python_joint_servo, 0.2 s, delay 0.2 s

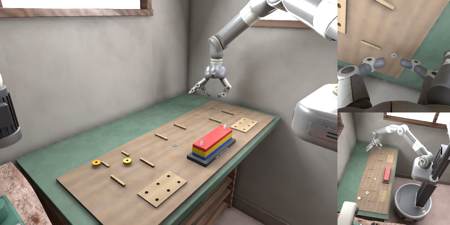R joints 33 63 18 66 -36 64 -57, 695 -276 97, -1 1 -100, 90 44 0, 35, tips 0 -32 157, 30 125 157, 0 26 160, -30 119 162. Torso joints 825. Base. Camera -1 708 516, 67 -62 -40, -68 -73 0
arm.servo_j([0.578, 1.092, 0.307, 1.155, -0.635, 1.115, -0.988])
arm.gripper.move(0.035)
arm.move_thumb(0.000, -0.032, 0.157)
arm.move_index(0.030, 0.125, 0.157)
arm.move_middle(0.000, 0.026, 0.160)
arm.move_ring(-0.030, 0.119, 0.162)
torso.move(0.825)
base.move(0.000, 0.000, 0.000)

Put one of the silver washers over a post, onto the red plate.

arm.servo_j([0.569, 1.226, 0.294, 1.006, -0.646, 1.115, -1.042])
arm.gripper.move(0.031)
arm.move_thumb(0.000, -0.028, 0.158)
arm.move_index(0.030, 0.125, 0.158)
arm.move_middle(0.000, 0.025, 0.160)
arm.move_ring(-0.030, 0.125, 0.157)
